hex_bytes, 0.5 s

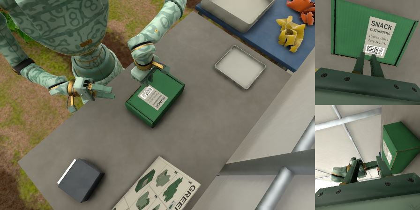R -179 641 300, 99 2 -14, -2 100 -2, 46. L -34 679 371, 6 100 -6, -62 -1 -78, 17. Base. Camera 813, 1 93 36, 100 -1 0

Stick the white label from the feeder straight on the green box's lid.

A3A76262B7FA8068055D68052DC6BE8008A98005DB800800800
